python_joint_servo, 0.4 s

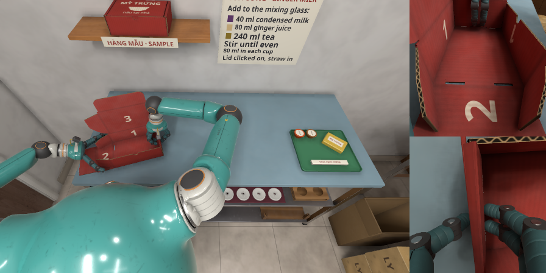R joints 84 54 -67 102 82 -82 -28, 481 -129 29, 0 9 -100, -5 99 9, 14, tips 0 -16 144, 12 15 146, -12 15 146. L joints 52 63 -49 95 136 -47 5, 470 109 36, 3 -92 -40, -100 -4 1, 126, tips 0 102 126, 12 -99 133, -12 -103 128. Torso joints 438. Base. Camera -121 -193 833, 57 -16 -80, -24 -97 2
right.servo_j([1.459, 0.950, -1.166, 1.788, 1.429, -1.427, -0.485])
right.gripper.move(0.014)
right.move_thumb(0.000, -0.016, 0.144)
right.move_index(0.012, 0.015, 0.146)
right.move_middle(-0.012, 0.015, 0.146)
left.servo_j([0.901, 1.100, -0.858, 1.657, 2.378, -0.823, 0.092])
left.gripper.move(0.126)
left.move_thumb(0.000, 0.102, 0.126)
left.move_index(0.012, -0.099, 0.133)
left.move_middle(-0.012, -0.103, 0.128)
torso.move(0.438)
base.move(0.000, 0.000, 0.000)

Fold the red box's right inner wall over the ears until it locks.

right.servo_j([1.474, 0.956, -1.170, 1.803, 1.426, -1.455, -0.463])
right.gripper.move(0.000)
right.move_thumb(0.000, -0.015, 0.144)
right.move_index(0.012, 0.013, 0.146)
right.move_middle(-0.012, 0.013, 0.146)
left.servo_j([0.872, 1.300, -0.784, 1.788, 2.469, -0.855, 0.127])
left.move_index(0.012, -0.103, 0.128)
